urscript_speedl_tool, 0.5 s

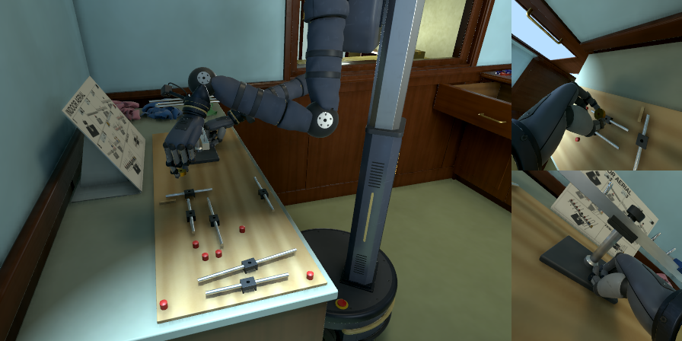R -178 507 1152, -34 93 -11, -90 -36 -25, 0, tips 34 67 98, 20 42 63, 5 40 64, -10 37 58, -22 37 54. L -188 386 746, 0 100 0, 42 0 91, 8, tips 15 -31 124, 15 -64 125, 6 -45 63, -10 -43 56, -22 -42 51. Base. Camera 1298, 0 46 89, 100 1 0

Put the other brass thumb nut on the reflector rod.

speedl(in_tool([0.000, 0.000, 0.000, 0.00, 0.00, 0.00]), a=5) # right
rq_move(255) # right
set_thumb([0.000, 0.000, 0.000]) # right
set_index([0.000, 0.000, 0.000]) # right
set_middle([0.000, 0.000, 0.000]) # right
set_ring([0.000, 0.000, 0.000]) # right
set_little([0.000, 0.000, 0.000]) # right
speedl(in_tool([0.124, 0.192, -0.061, 0.00, -0.01, 0.26]), a=5) # left
rq_move(255) # left
set_thumb([0.000, 0.000, 0.000]) # left
set_index([0.000, 0.000, 0.000]) # left
set_middle([0.000, 0.000, 0.000]) # left
set_ring([0.000, 0.000, 0.000]) # left
set_little([0.000, 0.000, 0.000]) # left
set_base([0.000, 0.000, 0.000])
